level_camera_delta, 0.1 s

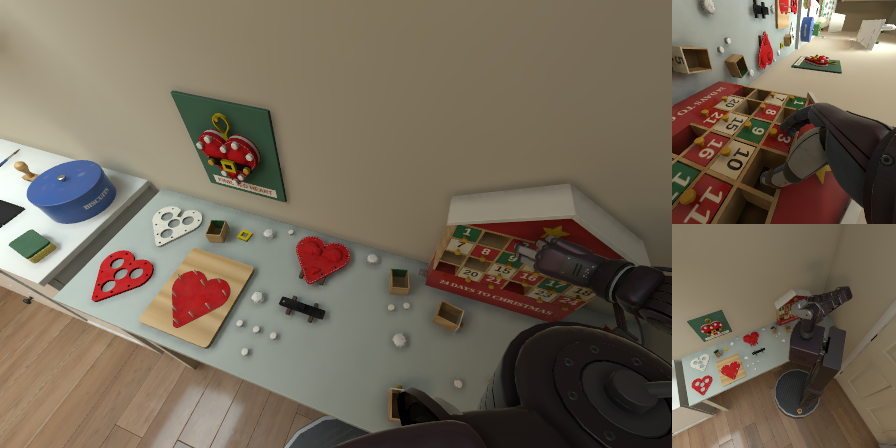R 387 484 308, 26 63 73, -94 0 34, 60, tips 12 3 105, 20 75 105, 6 76 105, -8 34 56, -18 32 50. Base. Head -26 52. Camera 1521, 0 78 62, 100 0 0

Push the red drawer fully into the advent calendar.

R498501496500500500501t500500500i500501500m499501500r500500500l500500500 B500500500 E501500
